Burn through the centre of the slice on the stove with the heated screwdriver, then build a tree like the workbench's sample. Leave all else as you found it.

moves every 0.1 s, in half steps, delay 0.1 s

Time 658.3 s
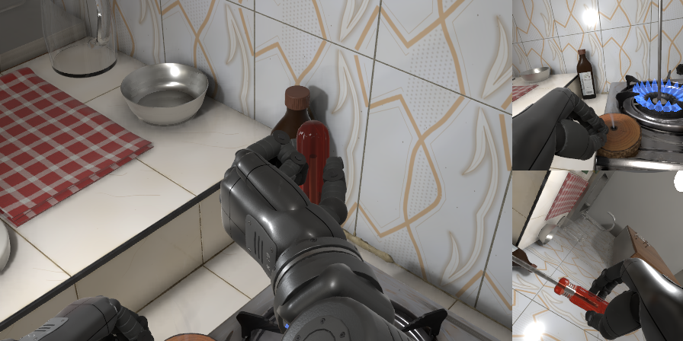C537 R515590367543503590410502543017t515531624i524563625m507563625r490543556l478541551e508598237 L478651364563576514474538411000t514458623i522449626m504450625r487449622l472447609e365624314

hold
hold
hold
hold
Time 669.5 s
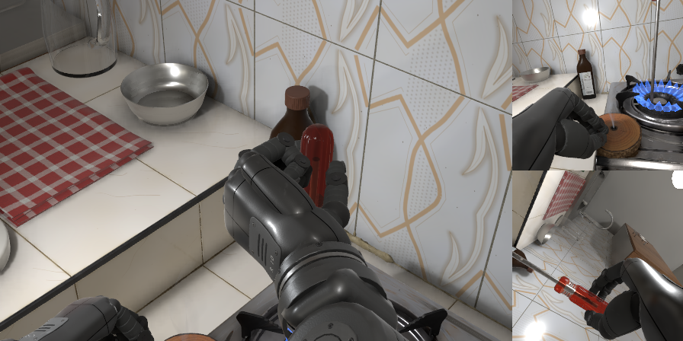C537 R515590367542503590410499543017t516530624i524563625m507563625r490543556l478541551e508599237 L478651364563576514474538411000t514458624i522449626m504450625r487449622l472447609e365624314

hold
Rt501525491m499488495
hold
hold
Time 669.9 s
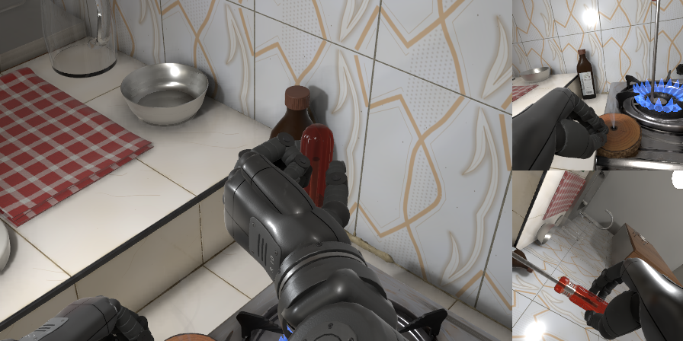C537 R515590367542503590410499543017t515530624i524563625m506563625r490543556l478541551e508599237 L478651364563576514474538411000t514458624i522449626m504450625r487449622l472447609e365624314

hold
hold
hold
hold
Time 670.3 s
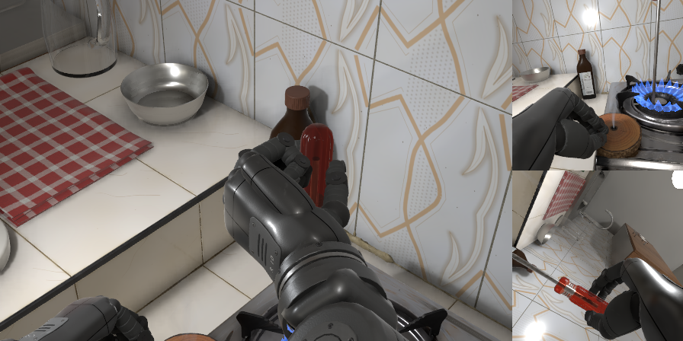C537 R515590367542503590410499543017t515530624i524563625m506563625r490543556l478541551e508599237 L478651364563576514474538411000t514458624i522449626m504450625r487449622l472447609e365624314

hold
hold
hold
hold
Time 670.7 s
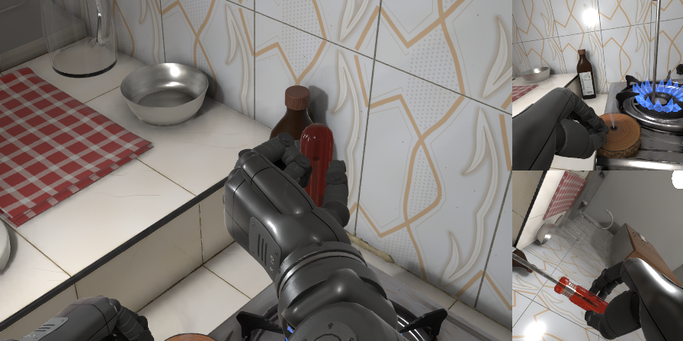C537 R515590367542503590410499543017t515530624i524563625m506563625r490543556l478541551e508599237 L478651364563576514474538411000t514458624i522449626m504450625r487449622l472447609e365624314

hold
hold
hold
hold
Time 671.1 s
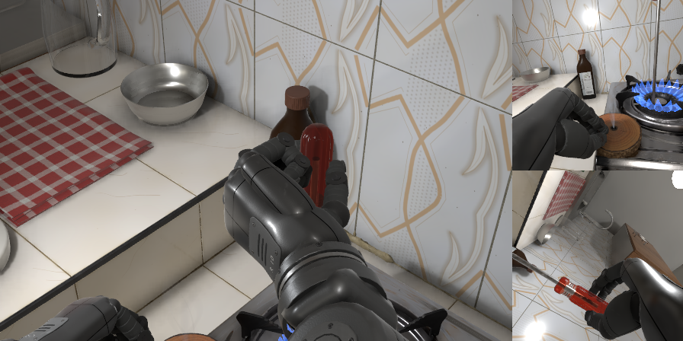C537 R515590367542503590410499543017t515530624i524563625m506563625r490543556l478541551e508599237 L478651364563576514474538411000t514458624i522449626m504450625r487449622l472447609e365624314

hold
hold
hold
hold
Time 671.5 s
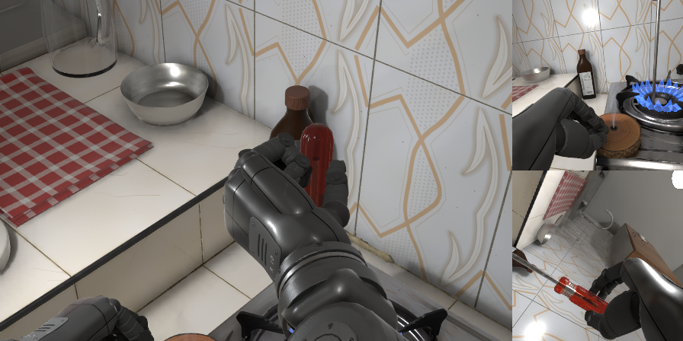C537 R515590367542503590410499543017t515530624i524563625m506563625r490543556l478541551e508599237 L478651364563576514474538411000t514458624i522449626m504450625r487449622l472447609e365624314

hold
hold
hold
hold
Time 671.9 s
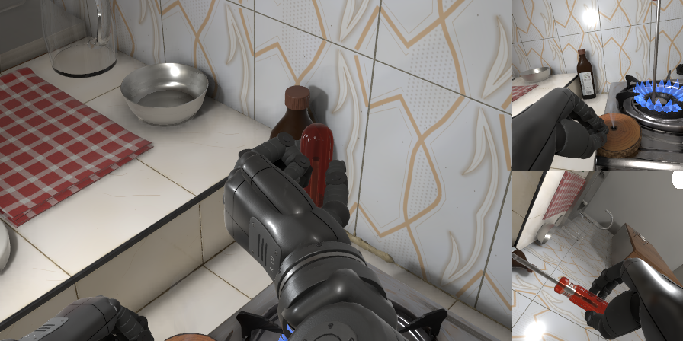C537 R515590367542503590410499543017t515530624i524563625m506563625r490543556l478541551e508599237 L478651364563576514474538411000t514458624i522449626m504450625r487449622l472447609e365624314

Lt500498499
hold
hold
hold
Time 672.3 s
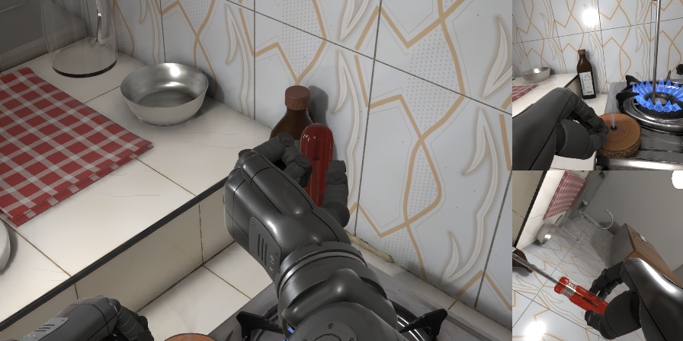C537 R515590367542503590410499543017t515530624i524563625m506563625r490543556l478541551e508599237 L478651364563576514474538411000t514458624i522449626m504450625r487449622l472447609e365624314

hold
hold
hold
hold
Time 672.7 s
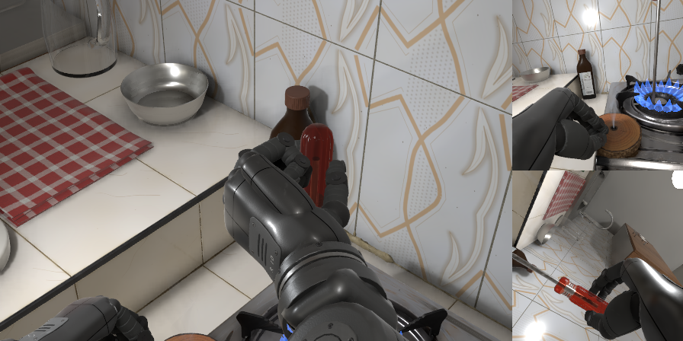C537 R515590367542503590410499543017t515530624i524563625m506563625r490543556l478541551e508599237 L478651364563576514474538411000t514458624i522449626m504450625r487449622l472447609e365624314

hold
hold
hold
hold
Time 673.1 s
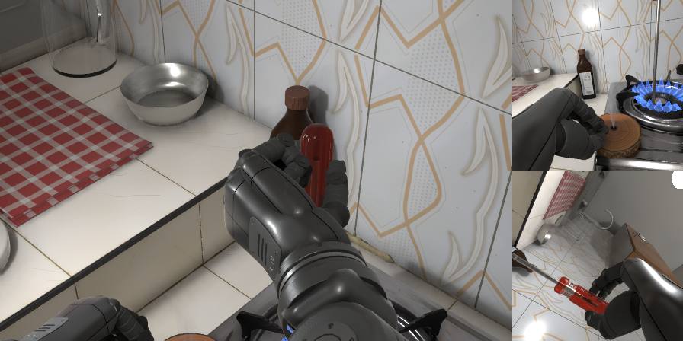C537 R515590367542503590410499543017t515530624i524563625m506563625r490543556l478541551e508599237 L478651364563576514474538411000t514458624i522449626m504450625r487449622l472447609e365624314

hold
Lt501497499
hold
hold
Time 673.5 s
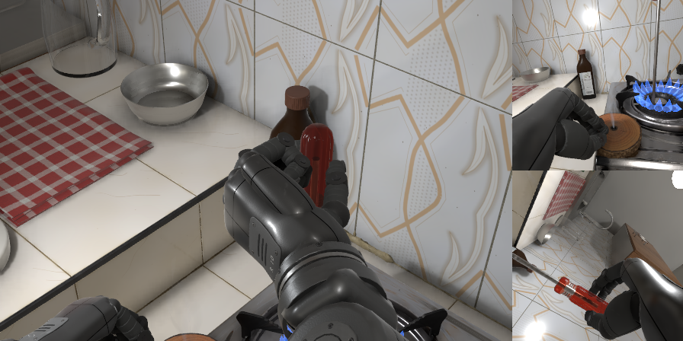C537 R515590367542503590410499543017t515530624i524563625m506563625r490543556l478541551e508599237 L478651364563576514474538411000t514458624i522449626m504450625r487449622l472447609e365624314

hold
hold
hold
hold
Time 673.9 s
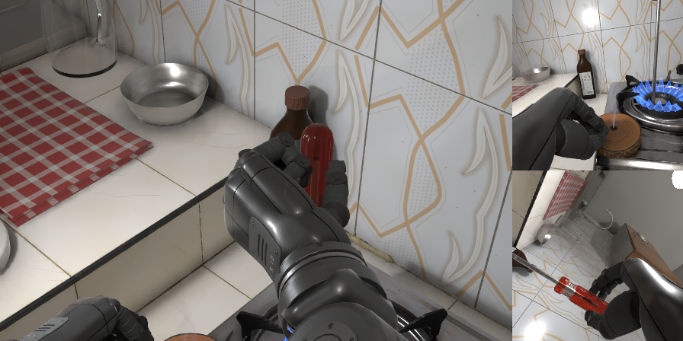C537 R515590367542503590410499543017t515530624i524563625m506563625r490543556l478541551e508599237 L478651364563576514474538411000t514458623i522449626m504450625r487449622l472447609e365624314

hold
hold
hold
hold
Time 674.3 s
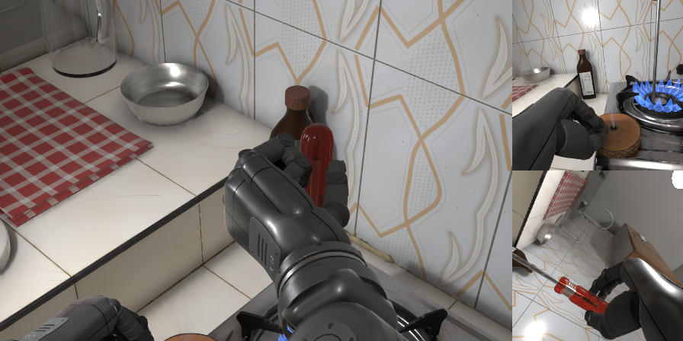C537 R515590367542503590410499543017t515530624i524563625m506563625r490543556l478541551e508599237 L478651364563576514474538411000t514458623i522449626m504450625r487449622l472447609e365624314

Rt503525490
hold
hold
hold
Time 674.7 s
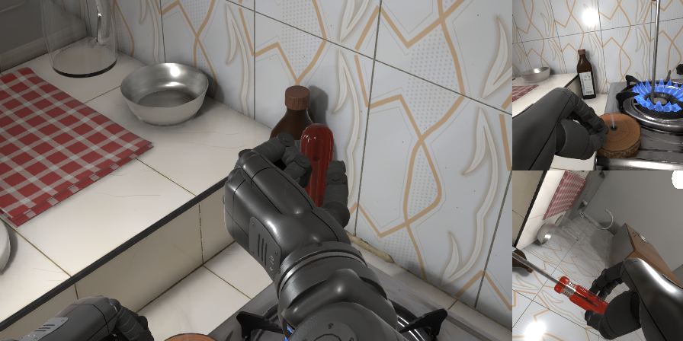C537 R515590367542503590410499543017t516531624i524563625m506563625r490543556l478541551e508599237 L478651364563576514474538411000t514458623i522449626m504450625r487449622l472447609e365624314

hold
hold
hold
hold
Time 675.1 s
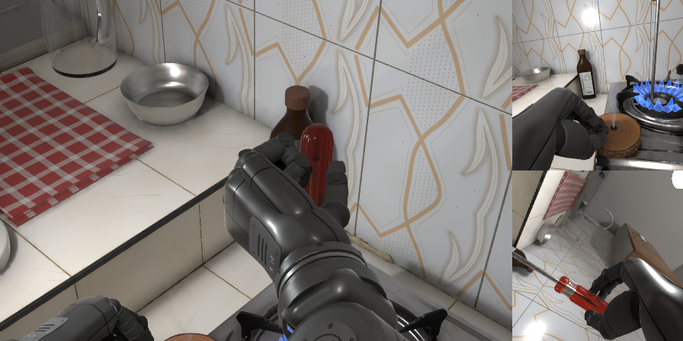C537 R515590367542503590410499543017t516531624i524563625m506563625r490543556l478541551e508599237 L478651364563576514474538411000t514458623i522449626m504450625r487449622l472447609e365624314

hold
hold
hold
hold
